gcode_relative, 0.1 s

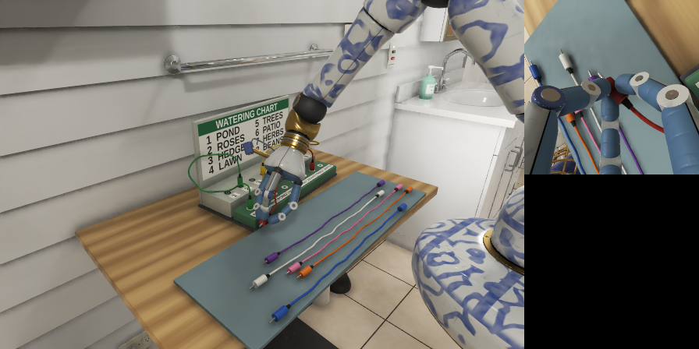R 434 297 82, -19 59 -78, 46 -65 -60, 9, tips 0 -10 145, 12 5 147, -13 5 147. Base. Camera -53 631 446, 76 -50 -42, -56 -83 -1

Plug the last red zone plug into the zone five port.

G91 G1 X8.8 Y-19.1 Z0.5 A2.2 B-3.8 C-2.1 S0.0
